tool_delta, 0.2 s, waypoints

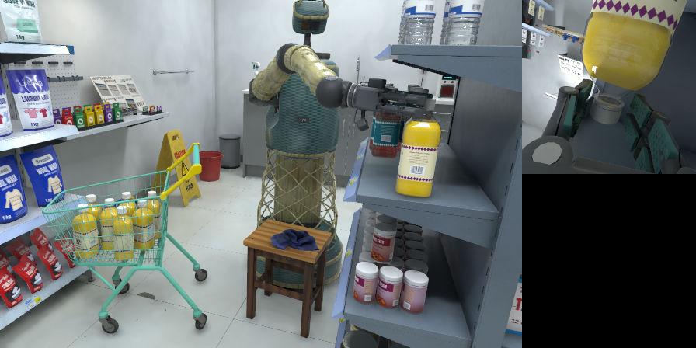R 382 92 891, 82 6 -57, 57 0 82, 55. Base. Camera 1195, 1 29 96, 100 -2 0

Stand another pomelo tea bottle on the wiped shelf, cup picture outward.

R499500486 B500500500
